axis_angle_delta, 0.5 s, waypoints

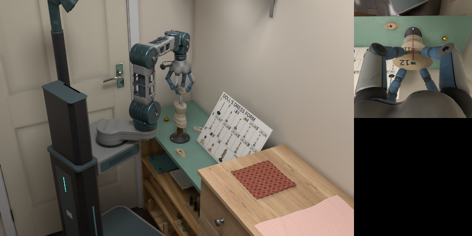R 454 -73 303, 0 0 -100, 91 42 0, 58, tips 0 -38 157, 39 0 157, 0 38 158, -38 0 157. Base. Camera -1000 -1467 1300, 62 60 -50, 70 -71 0

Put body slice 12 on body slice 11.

position: 0.0 -0.1 -2.3; rotation: 0.57 -0.24 0.78 1.0; gripper: 4.3; thumb: 0.0 0.6 -0.1; index: -0.9 0.0 -0.2; middle: 0.0 -0.9 -0.3; ring: 0.9 0.0 -0.3
base: 0.0 0.0 0.0
